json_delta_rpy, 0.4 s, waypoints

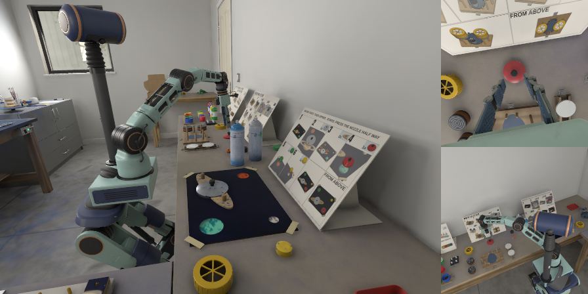R 515 466 914, 12 1 -99, 11 -99 0, 51. Base. Camera 254 -898 1256, 15 93 -34, 99 -17 -3

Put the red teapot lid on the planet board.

{"arm": {"position": {"x": 3.5, "y": 5.0, "z": -5.0}, "rotation": {"roll": 0.5, "pitch": -0.5, "yaw": 0.0}}, "base": {"forward": 0.0, "left": -0.2, "turn_left": 0.0}}
